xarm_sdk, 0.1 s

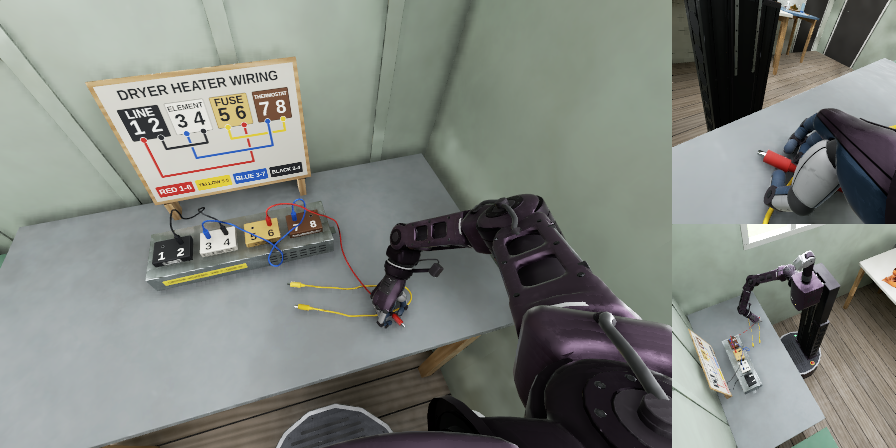R 325 -219 819, -38 -18 -91, -42 91 -1, 12, tips 14 22 90, 14 57 91, 5 37 62, -9 34 55, -18 33 50. Base. Head -15 53. Camera 123 -22 1522, 58 -15 -80, -26 -97 0
arm.set_servo_cartesian([325.0, -219.4, 818.9, -179.6, -25.1, -155.5])
arm.set_gripper_position(129)
arm.move_thumb(14.0, 22.2, 90.3)
arm.move_index(14.2, 57.3, 91.3)
arm.move_middle(5.4, 36.9, 62.3)
arm.move_ring(-8.5, 34.2, 55.0)
arm.move_little(-18.2, 33.2, 49.5)
base.move(0.0, 0.0, 0.0)
head.move(-14.9, 52.9)

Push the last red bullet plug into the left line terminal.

arm.set_servo_cartesian([325.7, -219.4, 818.9, -179.5, -25.0, -155.5])
arm.set_gripper_position(125)
arm.move_thumb(13.2, 21.8, 90.0)
arm.move_index(14.1, 57.2, 91.3)
arm.move_middle(5.5, 36.9, 62.5)
arm.move_ring(-8.6, 34.2, 54.7)
arm.move_little(-17.9, 33.2, 49.6)
